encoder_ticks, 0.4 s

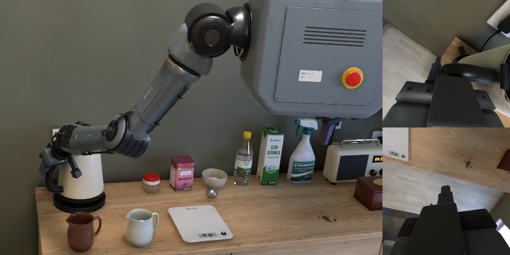R joints 98 50 -122 128 -59 -17 126, 370 -214 1145, 12 9 -99, 58 -81 0, 0. L joints 6 28 17 57 -12 -31 33, 508 656 954, 54 38 -75, 58 -82 0, 27. Torso joints 689. Camera -1203 460 1761, 93 -15 -35, -12 -99 8
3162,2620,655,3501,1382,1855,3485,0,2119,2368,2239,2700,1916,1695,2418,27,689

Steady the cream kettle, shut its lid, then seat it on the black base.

3161,2618,656,3499,1383,1855,3485,0,2122,2361,2253,2675,1925,1772,2419,0,690
